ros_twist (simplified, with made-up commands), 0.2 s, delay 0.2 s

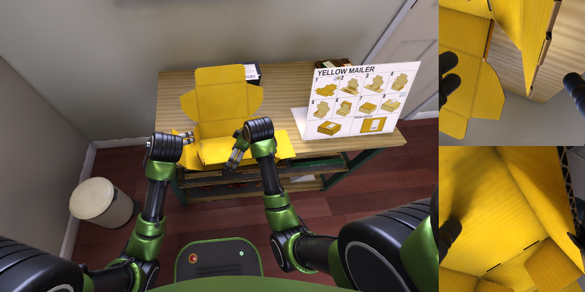R 473 -90 36, -15 40 -91, -90 33 29, 99, tips 0 -58 145, 12 58 146, -12 58 147. L 518 116 125, 62 -27 -73, 5 95 -31, 100, tips 0 60 146, 12 -58 147, -12 -58 147. Base. Head -5 59. Camera 98 -6 759, 51 -5 -86, -9 -100 0

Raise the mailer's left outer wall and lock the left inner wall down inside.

right_twist: {linear: {x: 0.000, y: 0.000, z: 0.000}, angular: {x: 0.00, y: 0.00, z: 0.00}}
right_gripper: {position: 0.102}
right_thumb: {thumb_x: 0.000, thumb_y: -0.005, thumb_z: 0.000}
right_index: {index_x: 0.000, index_y: 0.000, index_z: 0.000}
right_middle: {middle_x: 0.000, middle_y: 0.000, middle_z: 0.000}
left_twist: {linear: {x: 0.038, y: 0.085, z: -0.003}, angular: {x: -0.43, y: -0.28, z: -0.83}}
left_gripper: {position: 0.100}
left_thumb: {thumb_x: 0.000, thumb_y: 0.000, thumb_z: 0.000}
left_index: {index_x: 0.000, index_y: 0.000, index_z: 0.000}
left_middle: {middle_x: 0.000, middle_y: 0.000, middle_z: 0.000}
cmd_vel: {linear: {x: 0.000, y: 0.000}, angular: {z: 0.00}}
head: {pan: 0.00, tilt: 0.00}
